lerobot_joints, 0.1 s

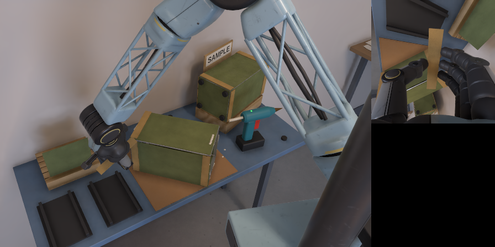R joints -35 40 26 113 -74 41 78, 528 489 199, 45 -4 -89, 70 63 33, 22, tips 0 -23 175, 30 23 177, 0 23 178, -30 22 178. Torso joints 572. Base. Camera -243 426 986, 74 -16 -65, -18 -98 3
{"j1.pos": -35.1, "j2.pos": 39.7, "j3.pos": 25.9, "j4.pos": 112.7, "j5.pos": -73.8, "j6.pos": 41.0, "j7.pos": 78.1, "grip.pos": 14, "thumb_x.pos": 0.0, "thumb_y.pos": -22.7, "thumb_z.pos": 175.4, "index_x.pos": 30.3, "index_y.pos": 23.2, "index_z.pos": 177.4, "middle_x.pos": 0.0, "middle_y.pos": 22.6, "middle_z.pos": 177.8, "ring_x.pos": -30.3, "ring_y.pos": 22.0, "ring_z.pos": 178.1, "t1.pos": 571.6, "forward.pos": 0.0, "left.pos": 0.0, "turn_left.pos": 0.0}

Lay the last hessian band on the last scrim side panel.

{"j1.pos": -28.4, "j2.pos": 34.0, "j3.pos": 30.7, "j4.pos": 117.5, "j5.pos": -66.0, "j6.pos": 45.5, "j7.pos": 60.2, "grip.pos": 5, "thumb_x.pos": 0.0, "thumb_y.pos": -16.0, "thumb_z.pos": 173.2, "index_x.pos": 30.3, "index_y.pos": 20.0, "index_z.pos": 176.5, "middle_x.pos": 0.0, "middle_y.pos": 18.7, "middle_z.pos": 176.7, "ring_x.pos": -30.3, "ring_y.pos": 18.4, "ring_z.pos": 177.2, "t1.pos": 571.9, "forward.pos": -0.2, "left.pos": 0.0, "turn_left.pos": 0.0}
